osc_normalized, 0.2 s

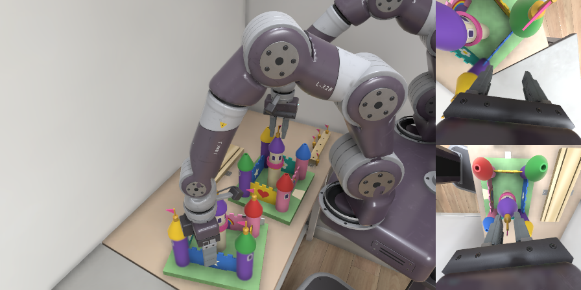R 388 3 239, 1 0 -100, 89 46 1, 26. L 271 420 171, -1 -1 -100, -92 40 1, 64. Base. Camera -78 678 784, 60 -54 -59, -68 -73 -3

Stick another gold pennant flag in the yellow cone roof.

[0.001, -0.003, 0.110, 0.000, 0.000, 0.000, 0.45, 0.000, 0.000, 0.000, 0.000, 0.000, 0.000, -0.37, 0.000, 0.000, 0.000]
